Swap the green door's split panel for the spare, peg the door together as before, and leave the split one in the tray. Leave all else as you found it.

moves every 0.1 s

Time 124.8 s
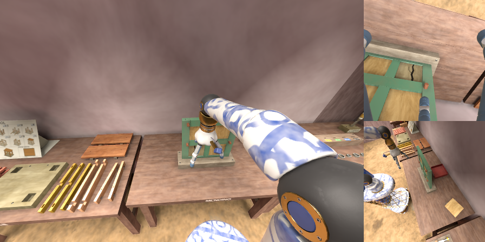C536 R525613340500600501403500523142t500418647i571541647m429541647e541537261 E513536

hold
B500498505
B501494519
B502489537
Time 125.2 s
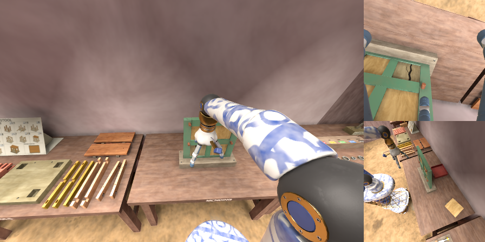C536 R525613340500600501403500522142t500418647i571541647m429541647e541537261 E513536

B503484552
B503481560
B503481562
B503483558
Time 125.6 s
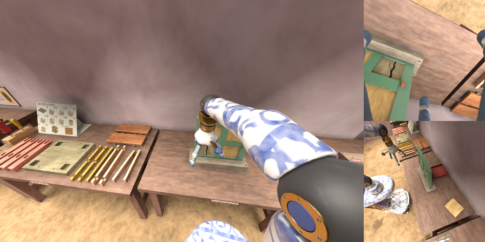C536 R525613340500600501403500523142t500418647i571541647m429541647e541538262 E513536

B503486545
B502491529
hold
hold
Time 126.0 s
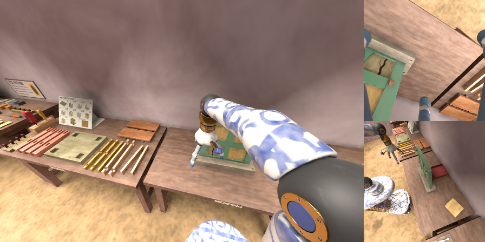C536 R525613340500600501403500523142t500418647i571541647m429541647e541537261 E513536

hold
hold
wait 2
R500499500
R500495500e500495500
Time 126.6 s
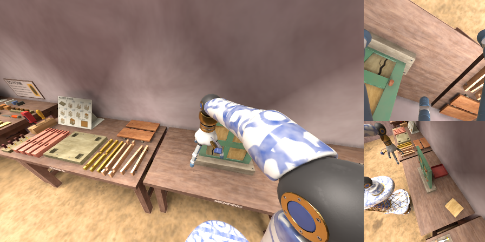C536 R525613340500600501403500523142t500418647i571541647m429541647e541537261 E513536

R500489500e500489500
R500482500e500482500
R500476500e500479500
R500473500e500478499
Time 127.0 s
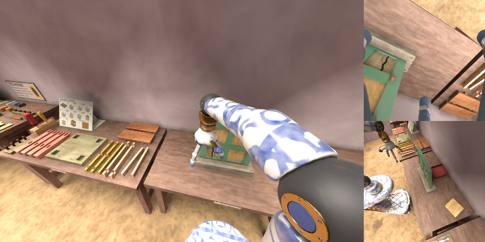C536 R524612340500600501403500522142t500418647i571541647m429541647e541537261 E513536

R500476500e500479500
R500479500e500479500
R500480500e500479500
R500478500e500479500
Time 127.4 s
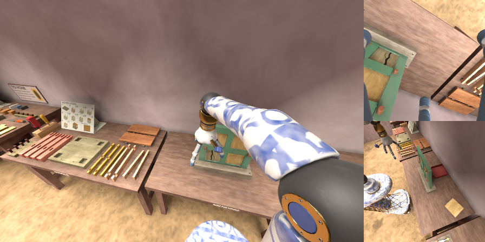C536 R525611340500600501403500523142t500418647i571541647m429541647e541537261 E513536

R500479500e500479500
R500479500e500479500
R500479500e500479500
R500479500e500479500
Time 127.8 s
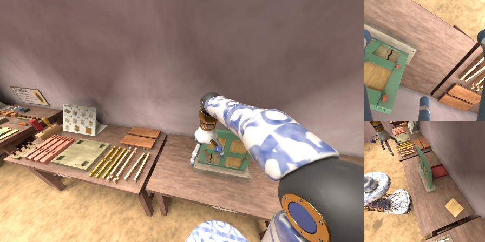C536 R524611340500600501403500522142t500418647i571541647m429541647e541537261 E513536

R501479500e500479500
R501481500e500479500
R500485500e500479501
R499491500e500485501
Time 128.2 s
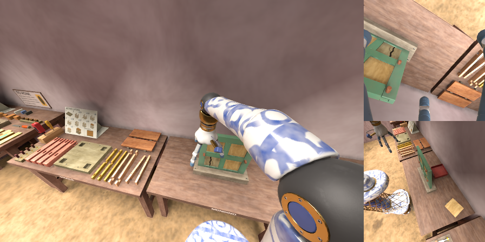C536 R525612340500600501403500522142t500418647i571541647m429541647e541537261 E513536

R500497500
hold
hold
hold
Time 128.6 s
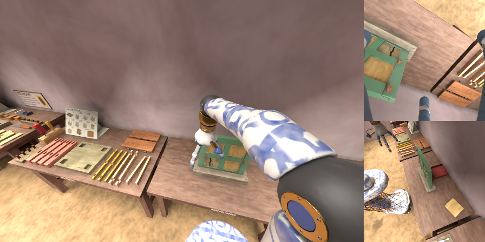C536 R525613340500600501403500523142t500418647i571541647m429541647e541537261 E513536

hold
E491502
E468509
E439518
E419524
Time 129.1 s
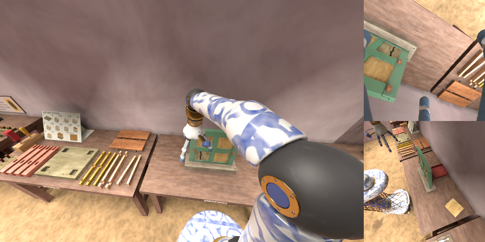C539 R507612343500600501400500508142t500418647i571541647m429541647e536537267 E504539

E419524
E442517
hold
hold
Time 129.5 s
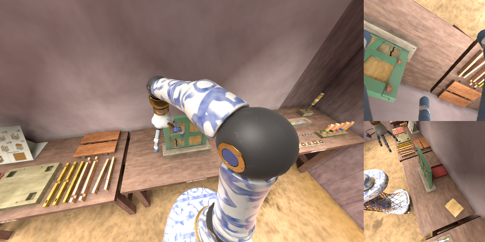C543 R479611342500600501401500483142t500418647i571541647m429541647e525535275 E490543

hold
hold
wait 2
R504503504501506500500t500502500i499499500m501499500
R509507508502513500500t500507500i494497500m506497500
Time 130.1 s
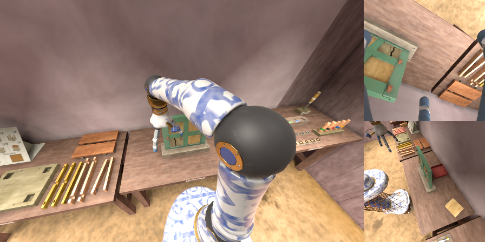C543 R479611342500600501401500486142t500419647i571541647m429541647e525535276 E490543

R515512513503520501500t500512500i490494500m510494500
R519516517504526501500t500511500i490495500m510495500
R525520522505533501500t500509500i491495500m509495500
R528524525506538502500t500506500i491495500m509495500
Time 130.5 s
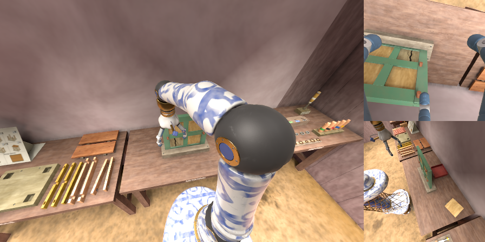C543 R487618350500600506403498523121t500432647i559534647m441534647e525535277 E490543

R530526526507541502500t500505500i491494500m509494500
R531527526508542502500t500505500i491494500m509495500
R532528526509542503500t500506500i491495500m509495500
R532529526510542504500t500507500i491495500m509495500
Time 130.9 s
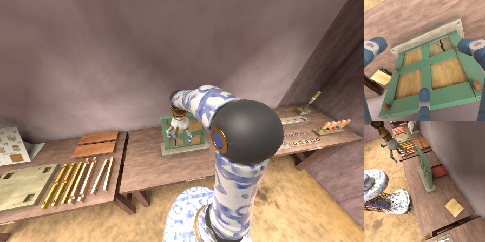C543 R500630361502599516434489575100t500438647i549528647m451528647e524536281 E490543

R532529525510541505500t500508500i490495500m510494500
R532529525511541506500t500508500i490494500m510494500
R532530524512541507500t500508500i490494500m510494500
R531529522513540508500t500508500i490494500m510494500
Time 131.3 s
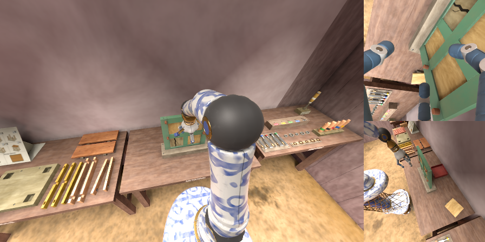C543 R514642372507596528490473596077t500448647i537522647m463522647e522538288 E490543

R530528521514539510500t500509500i489494500m511494500
R530526520514538512500t500511500i489494500m511493500
R529523518515537515500t500512499i489493499m511493499
R526520516516536517500t500513499i493496499m507496499
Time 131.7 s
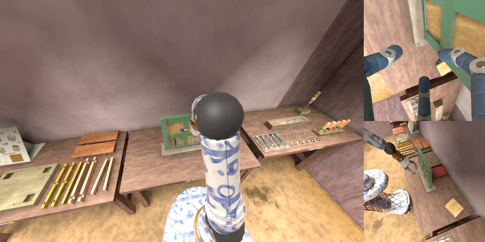C543 R526654381509591541548460578049t500460647i525515647m475514647e519541296 E490543

R524516513516535519500t500513500i495497500m505497500
R522513511516534521500t500512500i496498500m504498500
R520509510515533524500t500505500i499499500m501500500
R517504508515531526500t500510496i484491493m516491493
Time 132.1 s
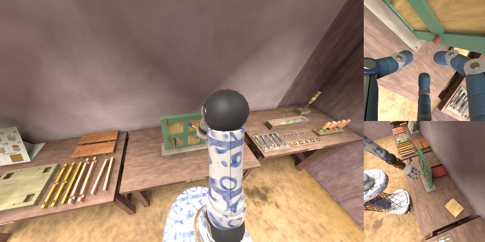C543 R536659387507582556589469534032t500474647i520512647m480511647e527543303 E490543

R514498507515529528500t500502500i499499500m501499500
R511494507515527530500t500505499i494497498m506496498
R509491506514525532500t500514494i485491491m515491491
R507489505513524534500t500499501i503502501m497502501
